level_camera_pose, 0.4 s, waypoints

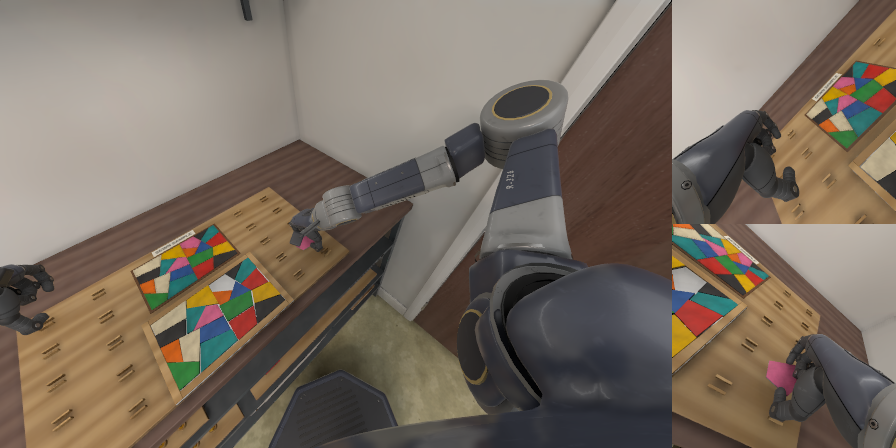R -83 525 380, -1 100 -3, -73 1 68, 24, tips 16 20 106, 16 74 107, 6 44 71, -10 40 64, -22 39 58. L -530 414 157, 1 100 0, 52 0 -86, 31, tips 16 -15 108, 16 -79 108, 6 -43 74, -10 -40 66, -22 -39 59. Base. Camera 1421, 0 76 65, 100 0 0
R479631345499600497427501568024t500500500i500500500m500500500r500500500l500500500 L367603289501600500552500414031t500500500i500500500m500500500r500500500l500500500 B500500500

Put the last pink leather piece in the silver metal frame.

R478630345502600495407504536023
